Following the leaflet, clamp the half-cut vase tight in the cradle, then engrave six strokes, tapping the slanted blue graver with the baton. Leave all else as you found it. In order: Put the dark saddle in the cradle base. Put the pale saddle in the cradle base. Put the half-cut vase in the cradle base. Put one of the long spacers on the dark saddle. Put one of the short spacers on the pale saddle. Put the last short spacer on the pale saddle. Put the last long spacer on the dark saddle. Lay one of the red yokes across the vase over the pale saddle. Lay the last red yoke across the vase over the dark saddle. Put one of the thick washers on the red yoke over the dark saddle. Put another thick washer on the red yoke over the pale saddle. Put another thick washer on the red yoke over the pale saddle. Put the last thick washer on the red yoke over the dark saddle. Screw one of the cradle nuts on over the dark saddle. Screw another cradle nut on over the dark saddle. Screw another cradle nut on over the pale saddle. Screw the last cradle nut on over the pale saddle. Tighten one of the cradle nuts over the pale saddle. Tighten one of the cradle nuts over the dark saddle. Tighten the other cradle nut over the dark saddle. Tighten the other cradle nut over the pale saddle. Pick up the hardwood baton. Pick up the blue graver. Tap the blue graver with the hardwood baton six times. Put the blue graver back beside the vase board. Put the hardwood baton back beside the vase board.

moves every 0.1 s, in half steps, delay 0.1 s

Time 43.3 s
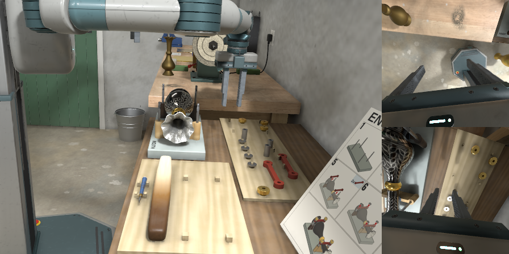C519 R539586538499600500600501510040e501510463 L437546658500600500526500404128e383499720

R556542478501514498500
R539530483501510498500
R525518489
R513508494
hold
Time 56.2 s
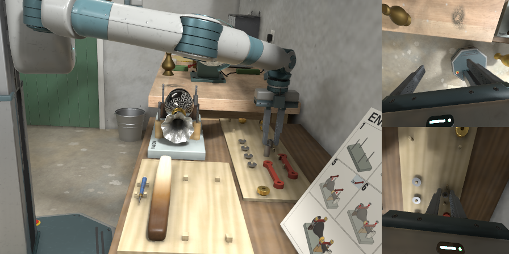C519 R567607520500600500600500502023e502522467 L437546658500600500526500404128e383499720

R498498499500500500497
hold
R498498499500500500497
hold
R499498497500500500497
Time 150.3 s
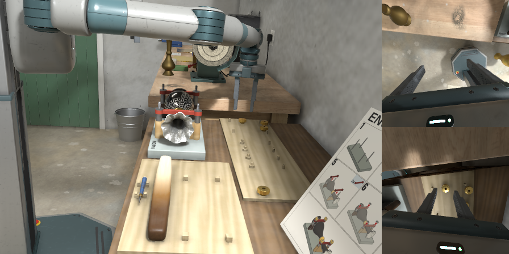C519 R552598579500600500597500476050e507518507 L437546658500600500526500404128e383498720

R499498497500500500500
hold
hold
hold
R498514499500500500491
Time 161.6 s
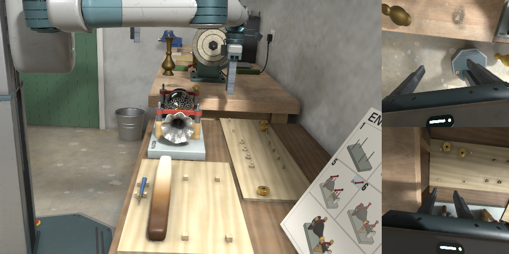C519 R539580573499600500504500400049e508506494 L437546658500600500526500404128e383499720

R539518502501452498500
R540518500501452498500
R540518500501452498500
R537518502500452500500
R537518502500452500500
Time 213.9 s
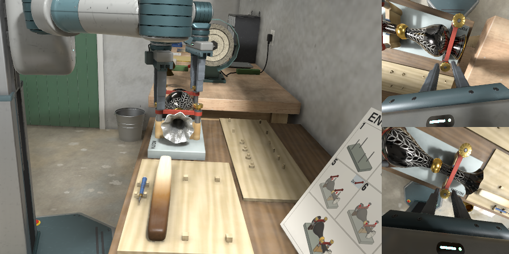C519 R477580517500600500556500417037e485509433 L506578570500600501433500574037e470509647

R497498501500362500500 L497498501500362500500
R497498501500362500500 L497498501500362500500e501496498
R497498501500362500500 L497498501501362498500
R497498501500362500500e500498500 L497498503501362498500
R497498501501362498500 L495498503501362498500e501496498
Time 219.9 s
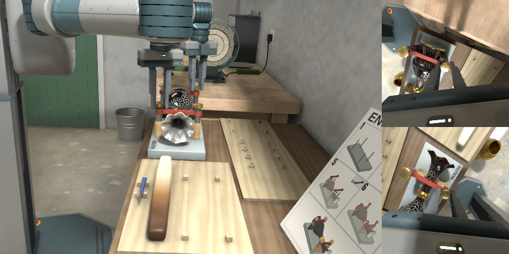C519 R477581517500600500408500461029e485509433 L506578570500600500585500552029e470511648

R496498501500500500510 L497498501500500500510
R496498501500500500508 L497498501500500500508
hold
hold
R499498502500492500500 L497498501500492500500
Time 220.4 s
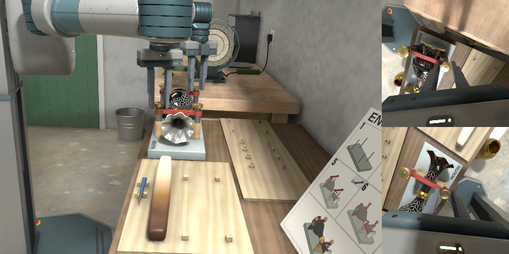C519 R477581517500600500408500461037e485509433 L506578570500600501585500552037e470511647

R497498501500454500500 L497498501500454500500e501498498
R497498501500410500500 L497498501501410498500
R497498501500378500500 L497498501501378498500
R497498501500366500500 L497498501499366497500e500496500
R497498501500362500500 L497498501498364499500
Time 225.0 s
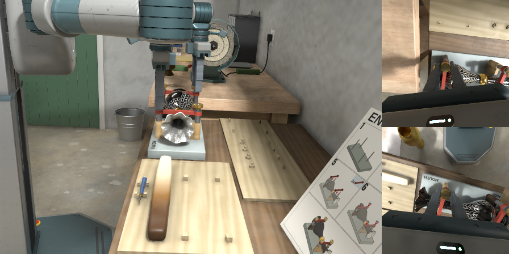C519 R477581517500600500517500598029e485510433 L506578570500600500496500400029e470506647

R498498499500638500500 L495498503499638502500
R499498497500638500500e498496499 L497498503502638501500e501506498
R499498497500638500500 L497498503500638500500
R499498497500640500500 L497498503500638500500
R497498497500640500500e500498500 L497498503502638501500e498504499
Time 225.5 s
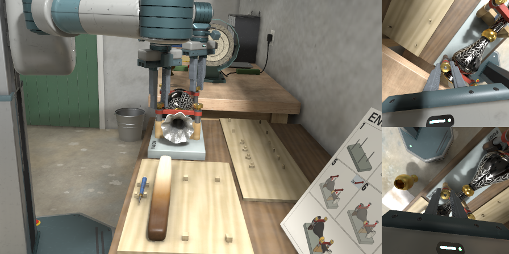C519 R477581517500600501589500545029e485510433 L506578570500600500418500443029e470508648

R497498497498638499500 L497498503502638501500
R497498497497638501500 L497498503502638501500
R497498497499638502500 L497498503500638500500
R495498496499638502500e501502498 L499498504500638500500e497504501
R495498496499638502500 L499498504500638500500
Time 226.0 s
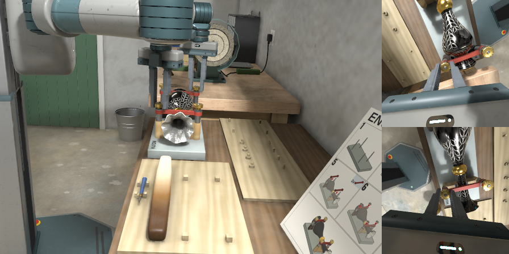C519 R477581517500600501584500446029e485510433 L506578570500600500409500542029e470509648

R494498498499638502500e500498500 L499498504500638500500
R494498498499640502500 L499498504500638500500
R494498498499640502500e500498500 L499498504500638500500
R494498498499638502500 L499498504500638500500
R494498500499638502500 L499498502500638500500
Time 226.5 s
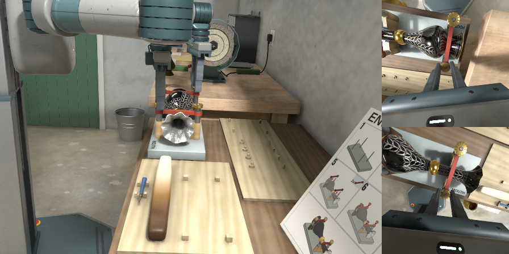C519 R477581517501600500496500400029e485510433 L506578570500600500489500599029e470510648

R494498500499638502500e500500500 L499498502500638500500e501500498
R494498500499638502500 L499498502500638500500
R494498500499630502500 L499498502500630500500
R494498500500592500500 L499498502500592500500
R496498501500550500500 L497498501500550500500
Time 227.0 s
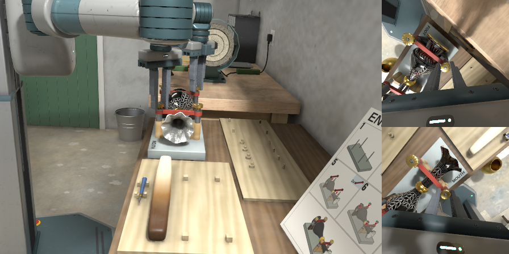C519 R477581517500600500414500449029e485510433 L506578570500600500578500563029e470511648

hold
hold
hold
hold
R496498501500498500510 L497498501500500500510
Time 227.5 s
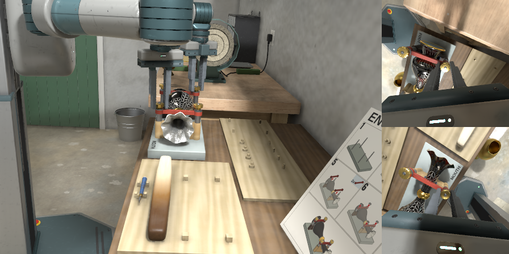C519 R477581517500600500408500461029e485510433 L506578570500600501586500552029e470511648

R496498501500498500508 L497498501500500500508
hold
hold
R497498501500476500500e500498500 L497498501498474499500
R497498501500432500500 L497498501499430497500
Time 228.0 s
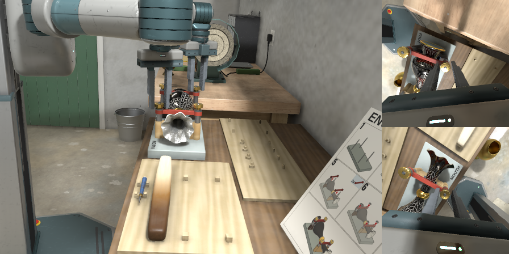C519 R477581517500600500411500454037e485510433 L506578570500600500581500558037e470511648

R497498503500392500500e500494500 L497498501501392498500
R497498503500370500500 L497500501500370500500e501498496
R499498502500364500500 L497498501500364500500
R499496502500362500500 L499496502500362500500
R497498501500362500500 L497498501500362500500
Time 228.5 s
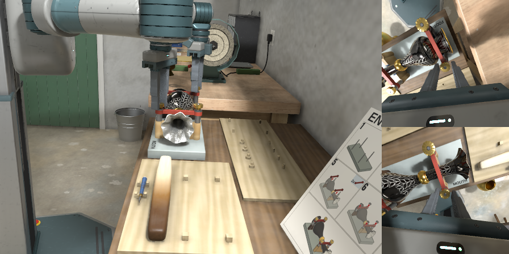C519 R477581517500600500487500401037e485509433 L506578570500600500499500600037e470510648

R497498501500362500500 L497498501501362498500e501500496
R497498501500362500500 L497498501501362498500
R497498501501362498500e498498499 L497498501501362498500e500494500
R497498501501362498500 L497498501500362500500
R497498501500362500500 L497498501500362500500
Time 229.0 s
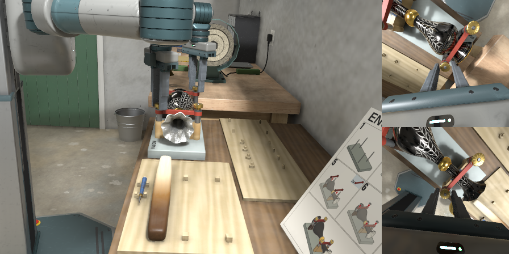C519 R477581517500600500572500430037e485510433 L506578570500600500419500559037e470509648

R496498501500362500500e501502498 L497498501500362500500e498496499
R497498501500362500500 L497498501500362500500
R497498501500362500500e500500500 L497498501500362500500
R497498501500362500500 L496498501500362500500
R497498501500362500500e500500500 L497498501501362498500
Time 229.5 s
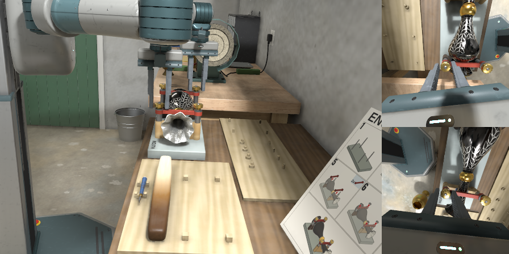C519 R477581517500600500597500526037e485510433 L506578570500600500408500461037e470508648

R497498501500362500500 L497498501501362498500
R497498501500362500500e500496500 L497498501500362500500e501494496
R497498501501362498500 L497498501500362500500
R497498501501362498500 L497498501500362500500
R497498501500362500500e503502499 L497496501501362498500e498494499
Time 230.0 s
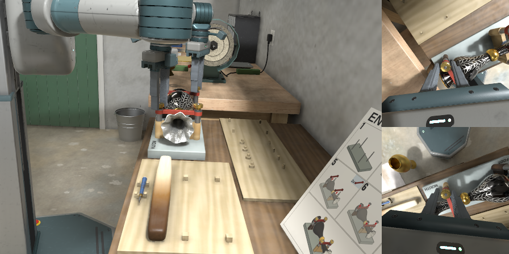C519 R477581517500600501517499599037e485510433 L506578570500600501497501400037e470507647

R497498501498362499500 L497498501499362497500
R497498501498362499500 L497498501499362497500
R497498501500362500500e504500501 L497498501498362499500e498494499
R497498501500362500500 L497498501500362500500
R497498501501362498500e499498502 L497498501500362500500
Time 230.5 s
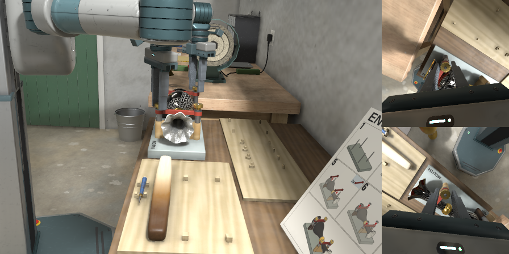C519 R477581517499600500424500565037e485510433 L506578570500600501584500446037e470505647

R497498501501362498500 L496498501500362500500
R497498501501386498500 L497498501498386499500
R497498501500430500500 L497498501498430499500
hold
hold
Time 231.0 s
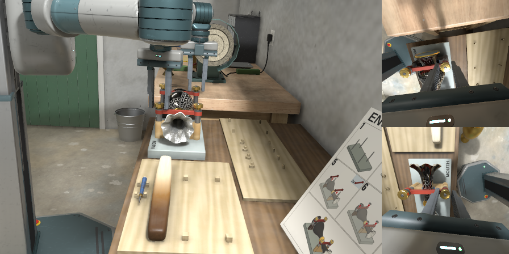C519 R477581517500600500400500510037e485510433 L506578570500600500600500504037e470505647

R497498501498498499463 L497498501500500500463
hold
hold
hold
R497498501500524500500e499494497 L497498501500524500500e501496496
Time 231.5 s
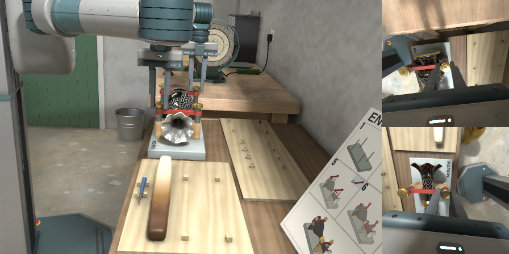C519 R477581517500600500400500509029e485510433 L506578570500600500600500504029e470505647

R497498501500566500500 L497498501500566500500
R497498501500604500500 L497498501500602500500
R497498501500624500500 L497498501500622500500
R497498501500630500500e499498497 L497498501500630500500e500506500
R497498501500632500500 L497498501500632500500
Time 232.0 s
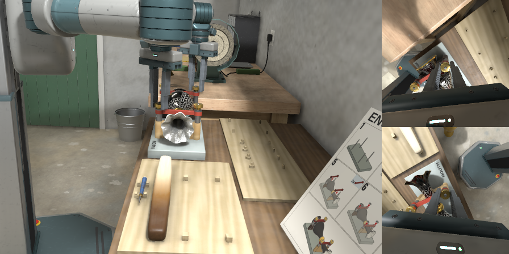C519 R477581517500600500429500571029e485510433 L506578570500600500580500440029e470506647

R497498501500632500500 L497498501500632500500
R497498501500632500500 L497498501500632500500
R498498499500632500500e498496499 L497498503500632500500
R498498499500632500500 L497498503500632500500
R498498499500632500500 L497498503500632500500e500502500
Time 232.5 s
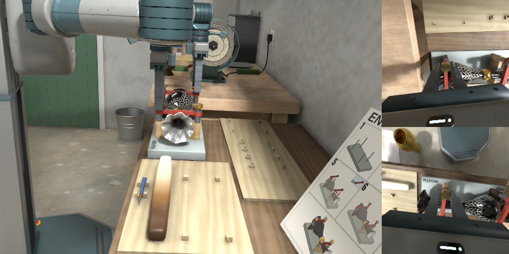C519 R477581517500600500520500598029e485510433 L506578570500600500494500400029e470507647

R498498499500632500500 L497498503500632500500
R498498499500632500500 L497498503500632500500
R499498497500632500500 L497498503500632500500
R499498497498634499500e501500498 L497498503500632500500
R497498497498634499500 L497498503500632500500
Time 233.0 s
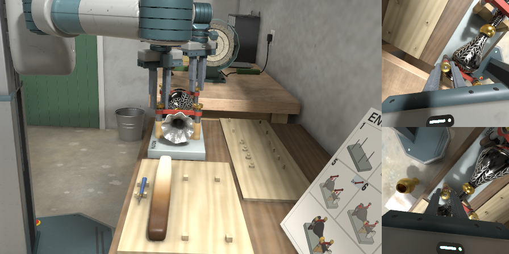C519 R477581517500600501593500538029e485510433 L506578570500600500413500450029e470508648

R497498497498632499500 L497498503500632500500
R497498497498632499500e501496498 L497498503502632501500
R497496497499632502500 L497498503502632501500e502504494
R497496497499632502500 L497498503502632501500
R495498496499632502500 L497498503500630500500
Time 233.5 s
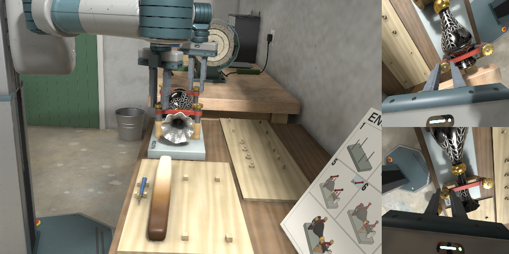C519 R477581517500600501576500435029e485510433 L506579570500600500416500554029e470509648

R494498498497632501500 L497498503500632500500e500500500
R494498498497632501500 L497498503500632500500
R494498498499634502500e499498497 L499498504500632500500
R496498499500634500500 L497498501502632501500
R498498499500634500500 L497498501502634501500
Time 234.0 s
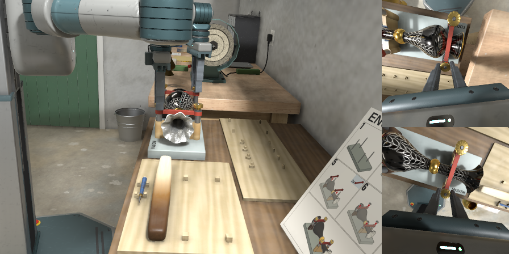C519 R477581517500600501489501401030e485510433 L506578570500600500497500600029e470510648

R500498500498634499500e502498501 L496498501500634500500e503504499
R499498497498634499500 L497498503500634500500
R498498499498610499500 L497498503500610500500
R496498499500568500500 L497498503500568500500
R496498499500530500500 L497498501500530500500
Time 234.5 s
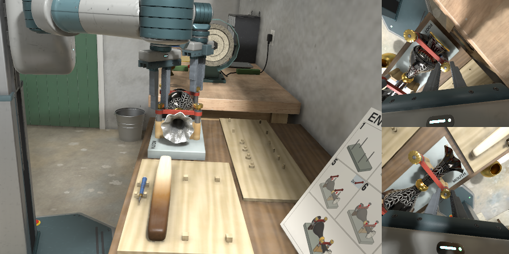C519 R477581517500600500424500435029e485510433 L506578570500600500566500575029e470511648

hold
hold
hold
R496498499499530502500 L497498501501530498500
R496498499499554502500 L497498501501554498500
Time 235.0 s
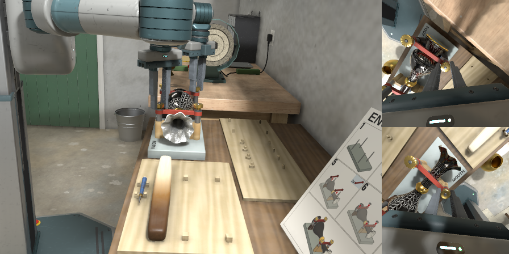C519 R477581517500600501419500441029e485510433 L506578570500600500571500570029e470511648

R496498499500552500500 L497498501500552500500
Re499494502 L497498501500530500500
Le501496496
hold
hold
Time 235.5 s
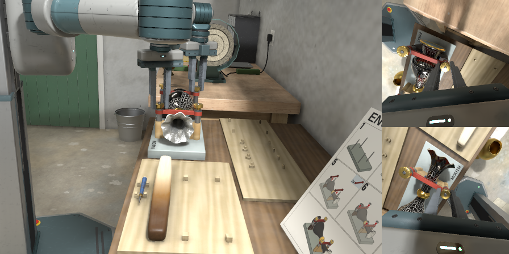C519 R477581517500600501408501460029e485509433 L506578570500600500585500553029e470511648

hold
R496498501499502502510 L497498503500502500510
R496498501499502502508 L497498503500502500508
hold
hold
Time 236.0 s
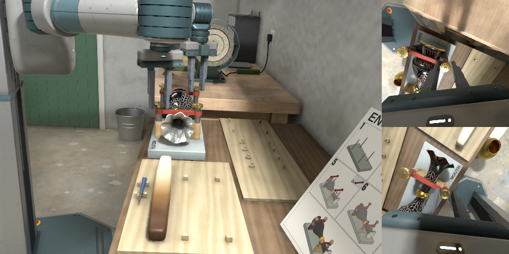C519 R477581517500600500408500461037e485509433 L506578570500600500586500552037e470510648

R497488501 L497486501
R497472501 L497468501
R497452501 L494452500500496500500
R499438502 L483450501500490500500
R510442501498492499500 L466460500500480500500
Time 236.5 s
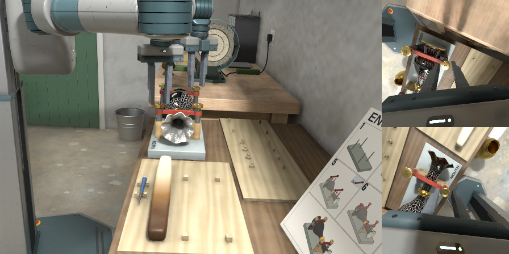C519 R477575517500600501408500461037e484506432 L505572570500600500584500554037e470507648

R527460502498480499500 L449478500500468500500
R544480502498468499509 L437492500500458500509
R556494504500460500500 L430500500500454500500
R560498503500458500500 L429500500500454500500
R562500503501458498500 L427500499500454500500e494490511
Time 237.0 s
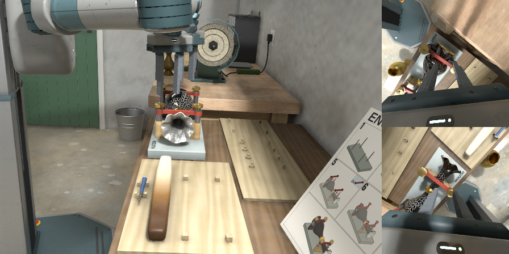C519 R488570517499600500421499439046e484505433 L492570570501600500563499578046e469505652

R562500503501458498500 L427500499500454500500
R562500503501456498500 L426502501499452502500
R563500502501456498500e507502511 L432500501499456502500
R560500503499458497500e510498514 L443500500499464502500
R556500504499462497500 L460500500500476500500
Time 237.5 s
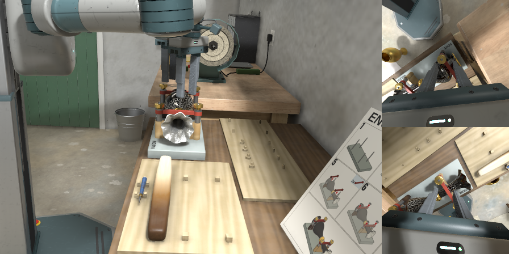C519 R500570517499600500441500419046e485506434 L479570570501600500538500593046e468503654

R546500502501468498500
R531500502501478498500
R515498501 L496498501499498502500
hold
hold
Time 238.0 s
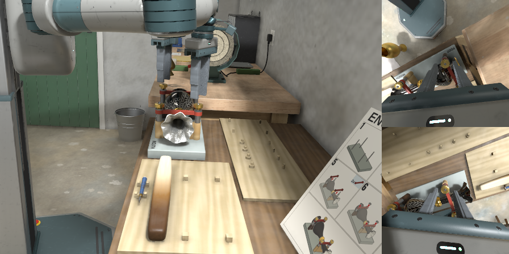C519 R507571517500600500455500411046e486506435 L476571570500600500532500595046e468503654

hold
R497510501500500500493 L497514501500500500493
R499524502 L497528501
R499536502 L497538501
R499540502 L499532502
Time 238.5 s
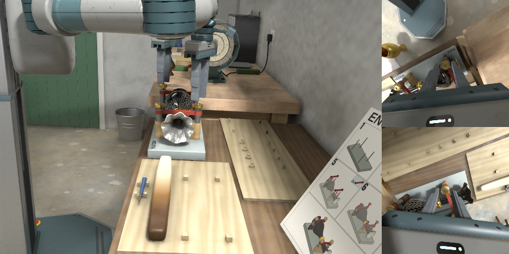C519 R507574518500600500455500411039e487508435 L476574570500600500532500595039e468505654

R497536503 L497522501
R497528503500492500500 L497510501500494500500
R497516501500456500500 L497502501501456498500
R497506501500414500500e503502505 L497498501501414498500
R497500501501384498500 L497496501501384498500
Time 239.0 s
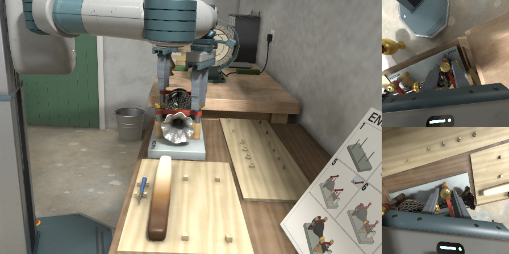C519 R507580518499600500475500403039e487511435 L476577570500600500511500599039e468507654

R497498501501372498500 L497496501500372500500e499494502
R497496501501368498500 L497498501500370500500
R497496501500368500500 L497500501500368500500
R497498501500368500500 L497500501500368500500
R497498501500368500500e501500503 L497498501501368498500e500492500
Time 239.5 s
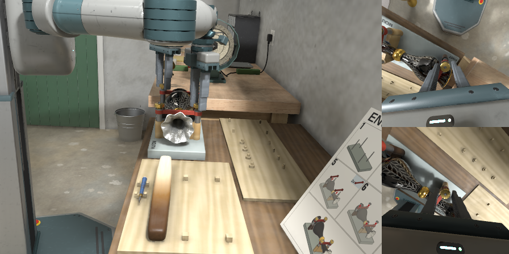C519 R507580518500600500566500425039e487511435 L476577570500600500424500565039e468506654

R497498501500368500500 L497498501501368498500
R497498501501366498500 L497498501501368498500
R497498501500366500500 L497498501500368500500e499494502
R497498501500368500500 L497498501500368500500
R497498501498368499500e502498501 L497498501500368500500
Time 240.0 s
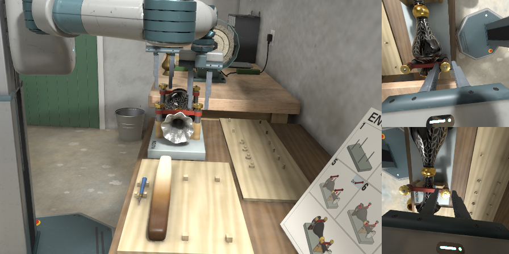C519 R507580518500600500599500515039e487511435 L476577570500600501404500473039e468504654

R497498501501368498500 L497498501500368500500e499488497
R497496501501368498500 L497498501500368500500
R497496501500368500500 L497498501500368500500
R497498501498368499500e503498503 L497498501501368498500
R497498501498366499500 L497498501501368498500
